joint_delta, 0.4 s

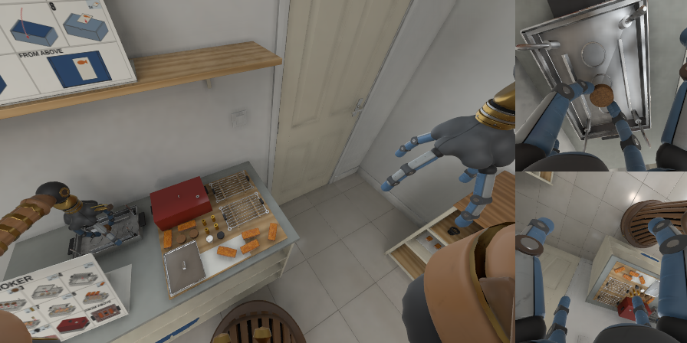R joints 104 95 -64 136 112 -104 -54, 356 -479 530, 0 0 -100, 0 100 0, 195, tips 0 -110 179, 109 0 179, 0 109 179, -109 0 179. L joints 82 68 -101 80 70 -76 53, 583 659 75, 0 -1 -100, -64 -77 1, 195, tips 0 141 158, 30 -1 184, 0 -140 161, -28 1 184. Torso joints 525. Base. Camera 113 -9 907, 66 -8 -75, -12 -99 0

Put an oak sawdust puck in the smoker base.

R499500500500500500500500 L499499497501493502505500t500500500i496500499m500500500r504500499 B500500500
